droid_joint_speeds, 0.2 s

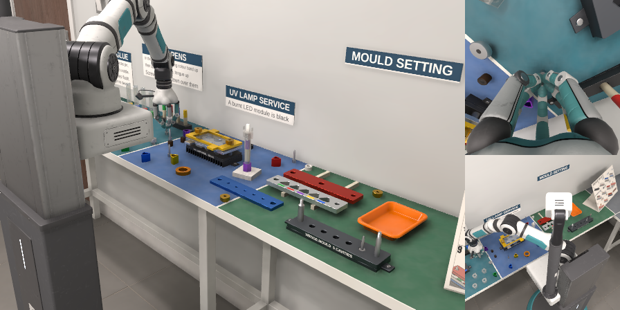R joints -39 63 68 0 49 39, 577 421 44, 0 0 -100, 100 0 0, 5, tips 0 -10 146, 10 -3 146, 6 8 146, -6 9 146, -10 -3 146. Torso joints 737. Base. Camera -470 -1050 633, 64 67 -37, 72 -69 1

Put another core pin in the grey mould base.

[0.00, -0.04, 0.01, 0.00, 0.03, 0.00, 1.00, 0.000, 0.040, -0.019, -0.054, 0.017, -0.030, -0.036, -0.043, -0.030, 0.034, -0.041, -0.030, 0.049, 0.017, -0.030, 0.000, 0.000, 0.000, 0.00]
